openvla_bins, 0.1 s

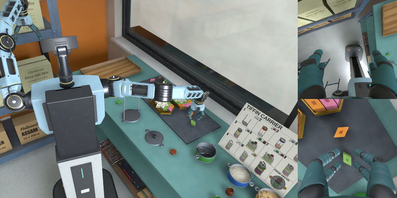R 292 109 1530, -6 68 73, 99 12 -3, 31, tips 19 -24 131, 19 24 131, -19 24 131, -19 -24 131. L -705 -358 1391, -8 78 62, 93 -16 32, 112, tips 19 66 131, 19 -66 131, -19 -66 131, -19 66 131. Base. Camera 1083, 8 -78 -62

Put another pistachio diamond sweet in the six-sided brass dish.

128 133 132 128 127 127 72 128 128 128 128 128 128 128 128 128 128 128 128 128 128 128 128 128 128 255 128 128 128 128 128 128 128 128 128 128 128 128 128 128 128
